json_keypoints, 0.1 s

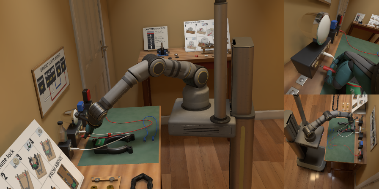R 552 277 38, 48 17 -86, 10 -99 -14, 2, tips 15 27 90, 15 47 92, 5 37 56. Base. Camera -68 1509 738, 24 -90 -35, -97 -23 -8
{"arm": {"points": [494.0, 256.8, 140.6, 550.8, 287.9, 39.0, 552.9, 266.6, 36.0], "thumb": [14.9, 27.4, 90.4], "index": [15.5, 46.5, 92.0], "middle": [5.1, 36.7, 55.5]}, "base": [0.0, 0.0, 0.000]}

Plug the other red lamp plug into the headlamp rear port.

{"arm": {"points": [502.8, 258.6, 140.4, 560.0, 288.3, 38.7, 561.8, 268.6, 36.0], "thumb": [15.2, 30.2, 89.2], "index": [16.0, 43.4, 90.6], "middle": [5.1, 37.1, 55.0]}, "base": [0.0, -0.1, 0.000]}
